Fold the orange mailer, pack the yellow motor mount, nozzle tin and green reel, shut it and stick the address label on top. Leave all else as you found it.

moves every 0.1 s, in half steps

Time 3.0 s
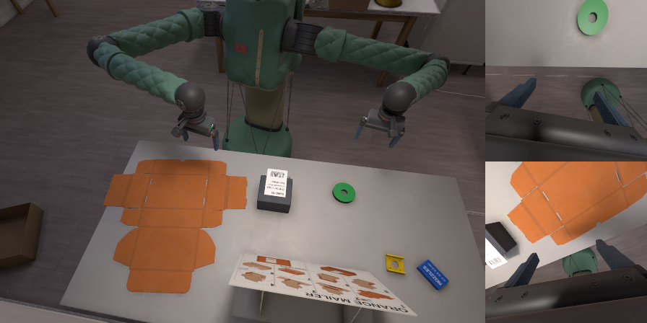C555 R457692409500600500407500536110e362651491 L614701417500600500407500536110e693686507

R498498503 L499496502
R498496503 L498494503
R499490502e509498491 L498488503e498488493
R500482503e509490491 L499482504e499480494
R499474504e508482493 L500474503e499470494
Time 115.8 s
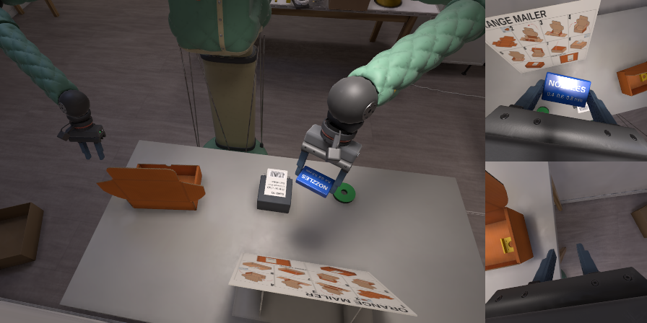C555 R356706403499594466400500504040e274604504 L537644341483595474416500555079e643577439

L395496535500488500500
L393498538499488502500
L395496535499488502500
L397496536500486500500
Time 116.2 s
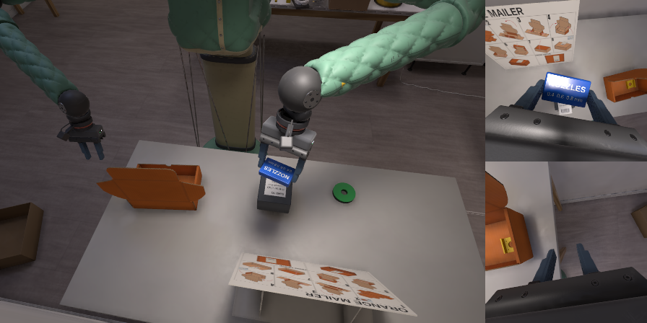C555 R356706403499594466400500504040e274603504 L514644348486595472411500546079e634574426

L393498538500486500500e426480419
L394496537500488500500e422476421
L394496537502488501500e421482422
L396496538502488501500e415490423
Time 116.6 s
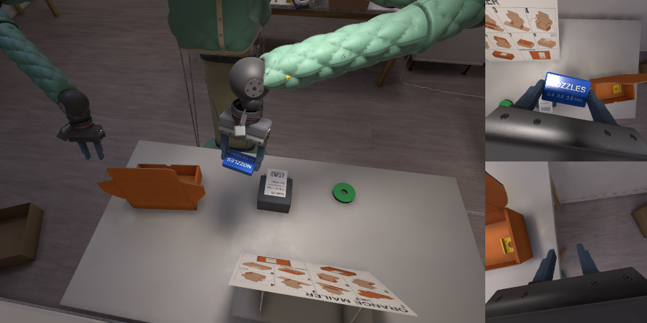C555 R356706403499594466400500504040e274603504 L492644355489595472407500537079e619570410

L398498537499488502500e410490427
L398496537499488502500e403486429
L397496536500488500500
L396496538500488500500
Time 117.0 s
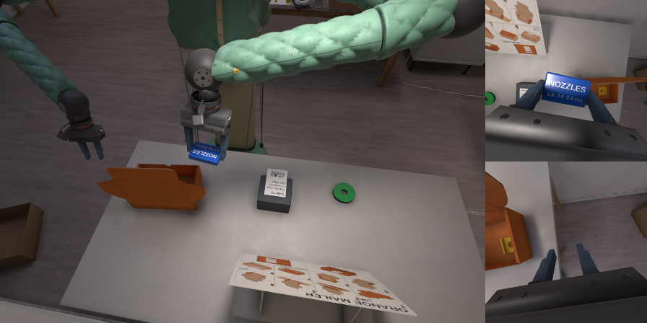C555 R356706403499594466400500504040e274603504 L469643362491595470404500529079e600566396

L397498536500488500500e387496437
L397498536499486502500e381494443
L400496536499486502500e383496449
L398496537500488503500e381498455
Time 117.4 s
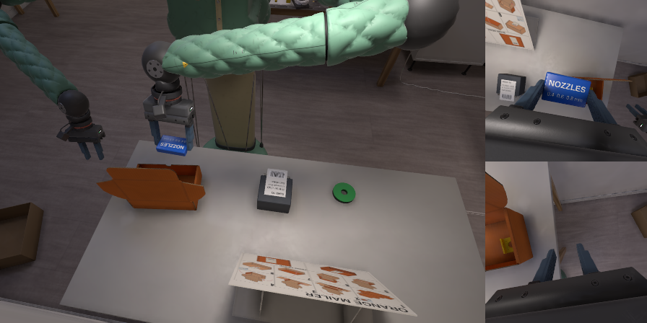C555 R356706403499594466400500504040e274603504 L447643369494595469402500519079e577564385

L397498539502488501500
L398498537500488500500
L401500534500488500500e377504472
L404504534499488502500
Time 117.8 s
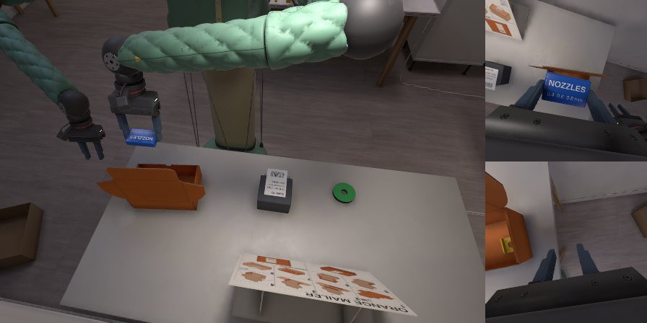C555 R356706403499594466400500504040e274604504 L425644376497595470401500510079e552564377

L420522531499490502500
L440544525499492502500
L462572514e438552487
L480590507500498500500e451562489
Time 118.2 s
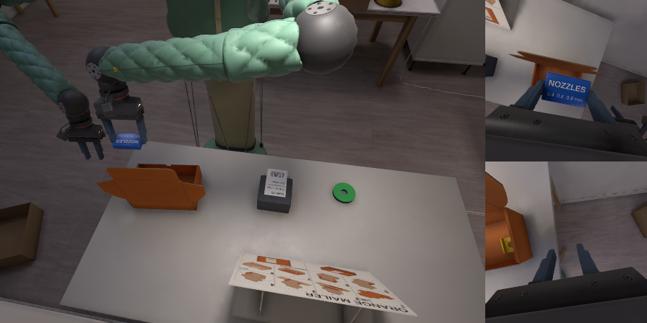C555 R356706403499594466400500504040e274603503 L413656380498595469400500506079e535569374

L488602506500498500500e460570491
L490608507e460572493
L490606507e464570496
L491608506499498502500e465574497
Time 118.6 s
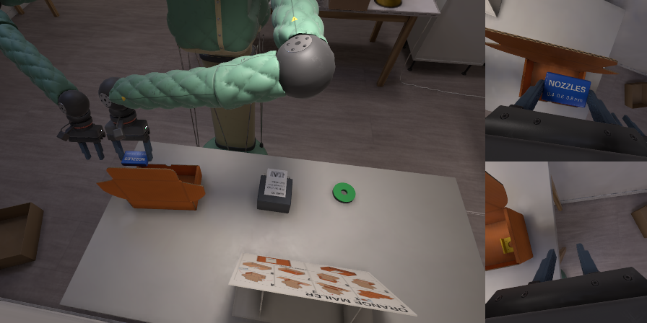C555 R356706403499594466400500504040e274603503 L410679381499595469400500504079e528583373

L490606507e464580501
Re503506492 L494600505e468574499
L496562505
hold
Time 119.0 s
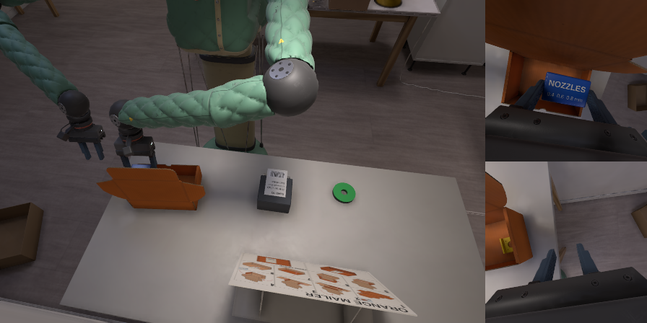C555 R356706403499594466400500504040e274604504 L408697382499595469400500504079e523596373

L502494501
hold
hold
hold
L504496501
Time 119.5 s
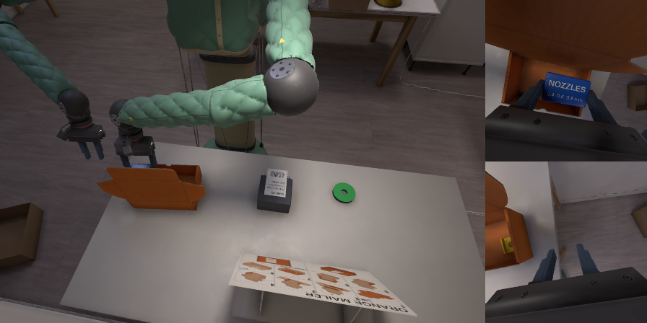C555 R356706403499594466400500504040e274604504 L408696382498595469400500504079e523596373

L506498499500498500500
hold
hold
hold
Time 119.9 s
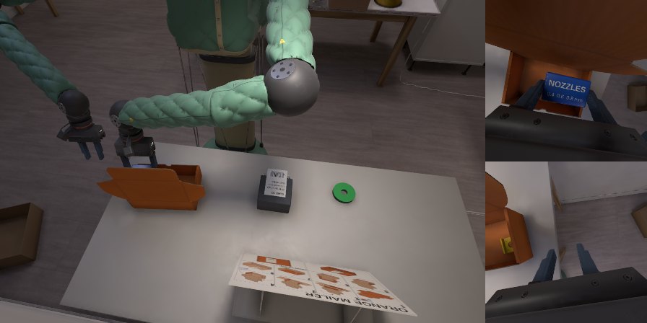C555 R356706403499594466400500504040e274604504 L409696381499595469400500503079e523596373

L499536502
L497574498501502498500e476554505
L498578489e475556507
L499556482500500500500e484540505
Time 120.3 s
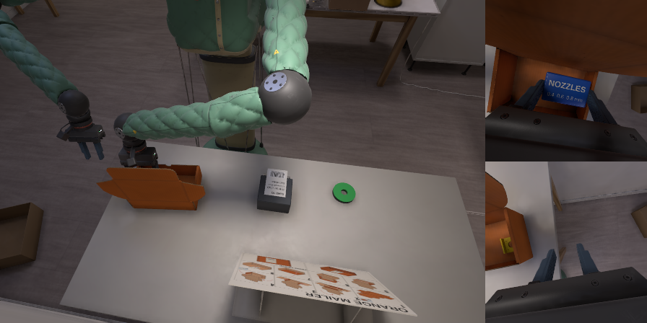C555 R356706403499594466400500504040e274604504 L408710380500595469400501504079e521603374

L501528488e488522503
hold
hold
hold
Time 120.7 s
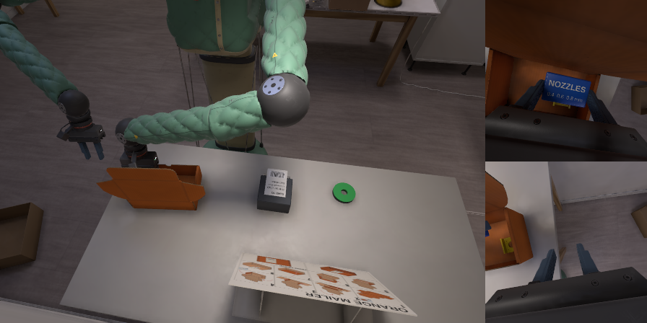C555 R356706403499594466400500504040e274604504 L408712379499595469400500503079e520605374

L501520498
L500546493
L501568491e481548509
L503572490e483548510
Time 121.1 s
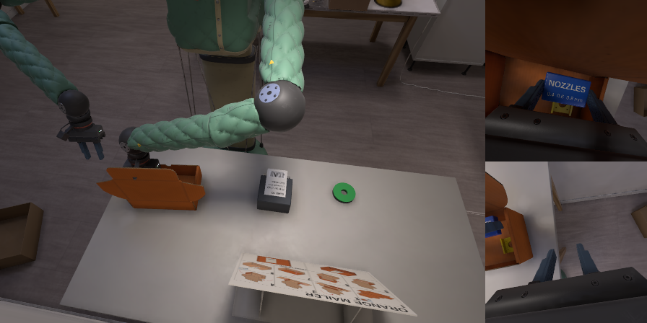C555 R356706403499594466400500504040e274604504 L407723377500595470400501503079e519611375

L503568492499500502500e485550511
L504558495e485546511
L501542498
L502530501
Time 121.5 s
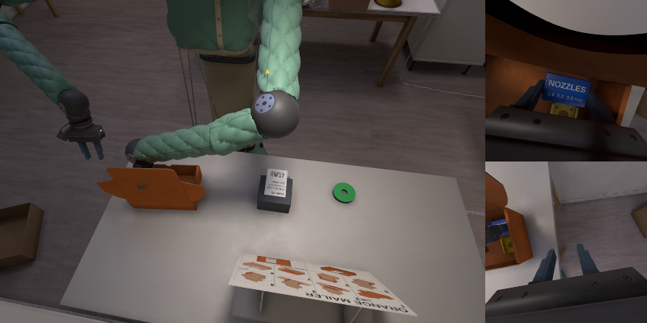C555 R356706403499594466400500504040e274604504 L408735376499595469400500503079e517619377

L502520501
L502512501500500500510
L502506501500500500508
hold
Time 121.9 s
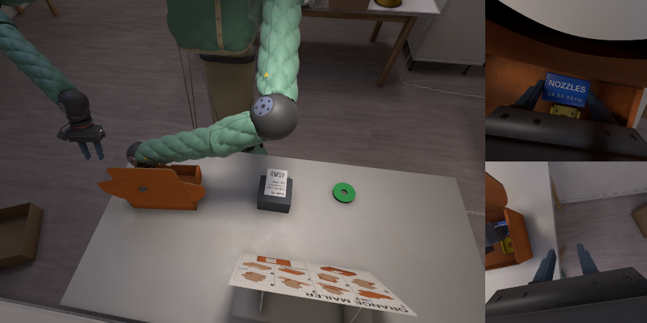C555 R356706403499594466400500504040e274604504 L407738376499595469400500503088e517622377

hold
L503496502
hold
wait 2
L500474503
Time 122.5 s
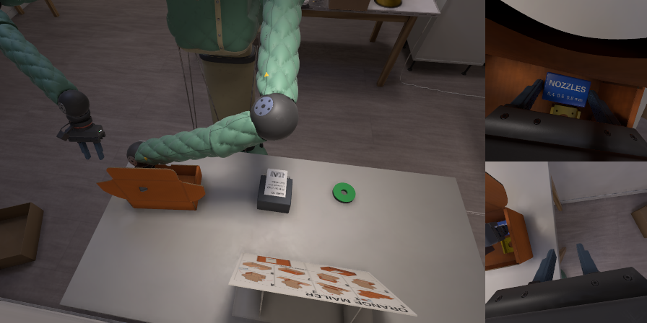C555 R356706403499594466400500504040e274604504 L408737376499595469400500503087e517622377

L502448504e498470493
L502420504e503454490
L504406505e508448489
L511402508e515446489
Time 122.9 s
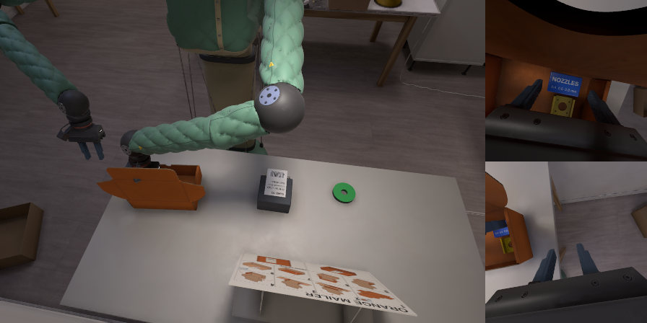C555 R356706403499594466400500504040e274604504 L408721376499595469400500503087e519612375

L524410508500500500523e524448490
L547432507e542462493
L570452506503500500500e562470496
L592476506e577480499
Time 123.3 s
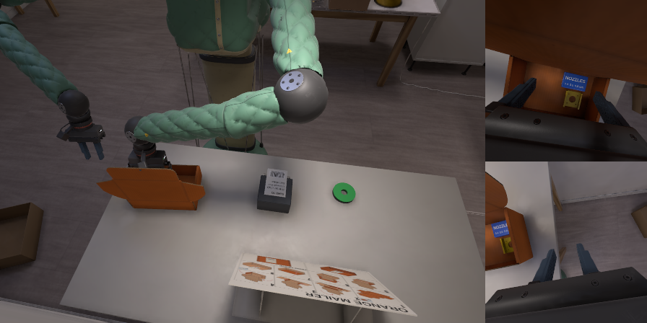C555 R356706403499594466400500504040e274604503 L418708378499595470400500504110e530602373

L605490505503500500500e589486503
L611498504503500500500e596492508
L612498505504500501500e595488512
L610496506e597488516
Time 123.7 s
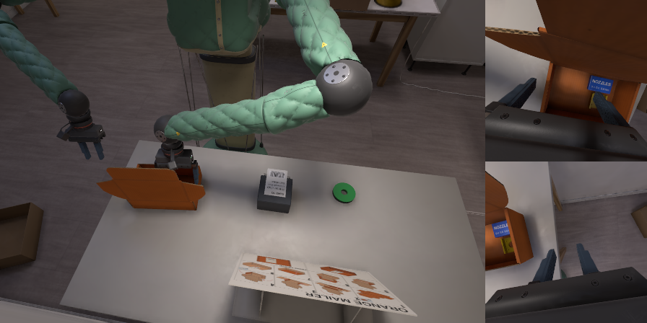C555 R356706403499594466400500504040e274603504 L441708378498596472400499504110e551598375

L610496506504500498500e592490520
L610496506e594488524
L610498506503500500500e598486529
L610498506503500500500e597486534
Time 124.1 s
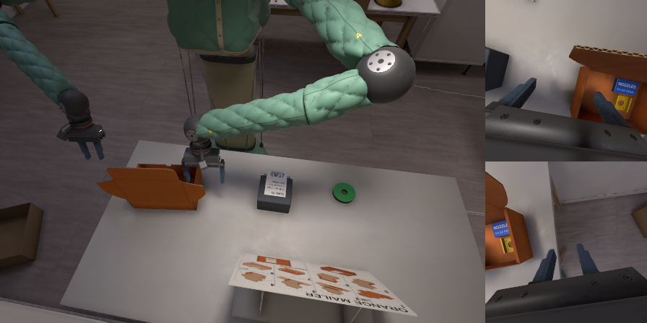C555 R356706403499594466400500504040e274604504 L464708379499597474400500504110e573595381

L612498505503498500500e598486539
L612496505503498500500e599486545
L612496505504500498500e598486549
L608498505e594494554
